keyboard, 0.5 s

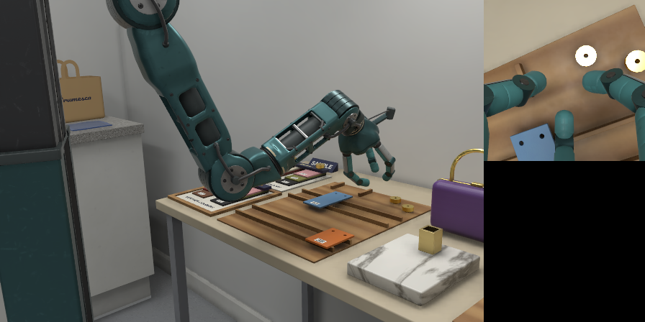R 301 316 1080, 43 86 26, -19 37 -91, 38, tips 0 -27 153, 24 14 153, -23 14 153. Base. Camera 1193, -1 24 97, 100 4 0

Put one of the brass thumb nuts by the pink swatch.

> d18 f6 s10 k1 e2 j1
